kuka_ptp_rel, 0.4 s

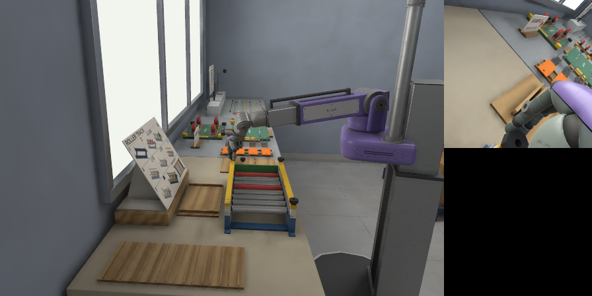R joints -27 83 108 -38 -82 92, 640 179 124, 1 -1 -100, 50 -86 1, 22, tips 13 28 121, 25 62 122, 9 67 124, -8 29 64, -17 31 57. Torso joints 700. Base. Camera 220 1639 633, 29 -91 -29, -95 -31 1

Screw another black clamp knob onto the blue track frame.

PTP_REL {A1 0.09, A2 0.09, A3 -2.7, A4 0.05, A5 0.83, A6 -1.60}
GRIP(24.3)
SET_thumb({thumb_x -12.1, thumb_y -23.2, thumb_z 8.1})
SET_index({index_x 3.0, index_y 9.9, index_z 2.9})
SET_middle({middle_x 3.0, middle_y 18.1, middle_z 7.0})
SET_ring({ring_x 0.3, ring_y -0.2, ring_z 1.2})
